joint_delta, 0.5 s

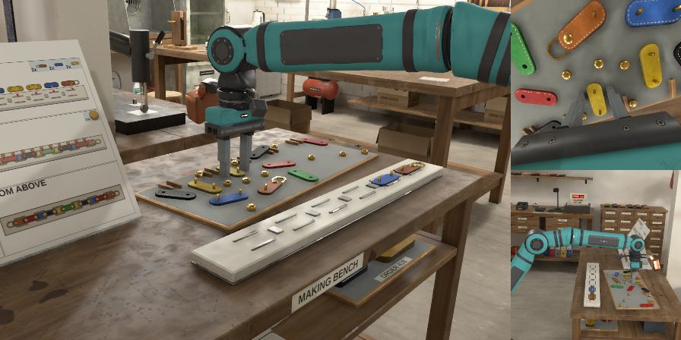R joints 9 28 68 0 84 14, 923 -135 24, 0 0 -100, 38 92 0, 40. Camera 512 704 333, 38 -87 -32, -91 -41 2

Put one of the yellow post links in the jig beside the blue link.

R500499489501513500482
